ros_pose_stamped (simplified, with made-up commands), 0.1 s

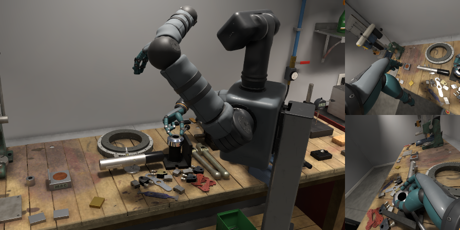R 393 -261 1004, -53 64 -56, 77 64 0, 20, tips 16 22 124, 16 70 125, 7 45 64, -10 42 56, -22 42 51. L 383 -19 1339, 0 0 -100, -100 0 0, 96, tips 15 12 123, 21 -106 124, 4 -106 125, -13 -107 122, -28 -104 102. Camera -109 1028 1683, 34 -85 -39, -92 -39 5
right_pose: {position: {x: 0.3926, y: -0.2608, z: 1.0042}, orientation: {x: -0.375, y: -0.800, z: -0.199, w: 0.425}}
right_gripper: {position: 0.0201}
right_thumb: {thumb_x: 0.0159, thumb_y: 0.0224, thumb_z: 0.1243}
right_index: {index_x: 0.0156, index_y: 0.0704, index_z: 0.1253}
right_middle: {middle_x: 0.0069, middle_y: 0.0447, middle_z: 0.0640}
right_ring: {ring_x: -0.0098, ring_y: 0.0416, ring_z: 0.0565}
right_little: {little_x: -0.0219, little_y: 0.0417, little_z: 0.0509}
left_pose: {position: {x: 0.3825, y: -0.0186, z: 1.3387}, orientation: {x: 0.708, y: -0.706, z: -0.001, w: 0.001}}
left_gripper: {position: 0.0960}
left_thumb: {thumb_x: 0.0150, thumb_y: 0.0120, thumb_z: 0.1231}
left_index: {index_x: 0.0211, index_y: -0.1056, index_z: 0.1242}
left_middle: {middle_x: 0.0040, middle_y: -0.1062, middle_z: 0.1253}
left_ring: {ring_x: -0.0126, ring_y: -0.1069, ring_z: 0.1215}
left_little: {little_x: -0.0282, little_y: -0.1044, little_z: 0.1022}

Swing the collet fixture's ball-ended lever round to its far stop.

right_pose: {position: {x: 0.3926, y: -0.2642, z: 1.0271}, orientation: {x: -0.392, y: -0.800, z: -0.193, w: 0.412}}
right_gripper: {position: 0.0255}
right_thumb: {thumb_x: 0.0150, thumb_y: 0.0184, thumb_z: 0.1243}
right_index: {index_x: 0.0156, index_y: 0.0740, index_z: 0.1252}
right_middle: {middle_x: 0.0059, middle_y: 0.0427, middle_z: 0.0710}
right_ring: {ring_x: -0.0098, ring_y: 0.0409, ring_z: 0.0620}
right_little: {little_x: -0.0209, little_y: 0.0397, little_z: 0.0569}
left_pose: {position: {x: 0.3826, y: -0.0185, z: 1.3387}, orientation: {x: 0.708, y: -0.707, z: 0.000, w: 0.001}}
